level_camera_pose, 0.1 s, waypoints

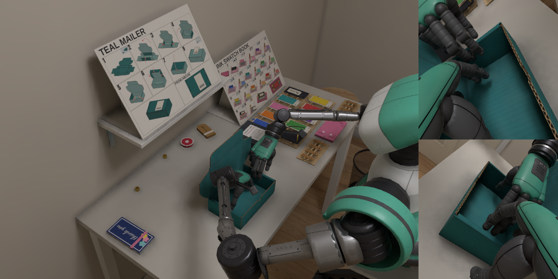R 186 1052 1055, -9 99 -13, -60 -16 -78, 56, tips 15 11 124, 24 82 125, 6 82 125, -11 40 71, -21 39 59. L 101 1077 962, 1 100 4, -54 4 -84, 96, tips 16 29 115, 24 -106 124, 6 -110 126, -10 -40 66, -21 -39 59. Base. Camera 1112, -1 64 76, 100 1 0
R546763514491599487440484422056t500500500i500500500m500500500r500500500l500500500 L525769491501600504446504416096t500500500i500500500m500500500r500500500l500500500 B500500500

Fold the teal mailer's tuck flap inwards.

R548752516482595474442468425056r501500499l501500499 L526767493503599517464517408096t499484507i500501500m500503500 B500500499
